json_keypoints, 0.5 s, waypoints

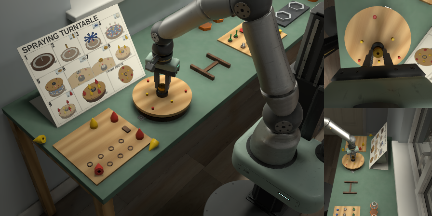R 113 -425 85, 0 0 -100, 36 -93 0, 27. Camera 882 283 978, -53 -49 -69, -68 73 1
{"arm": {"points": [113.8, -424.6, 205.0, 104.8, -402.9, 85.0, 121.7, -447.3, 85.0]}}

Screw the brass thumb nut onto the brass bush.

{"arm": {"points": [114.5, -424.6, 204.9, 129.8, -407.8, 84.9, 98.6, -440.7, 84.9]}}
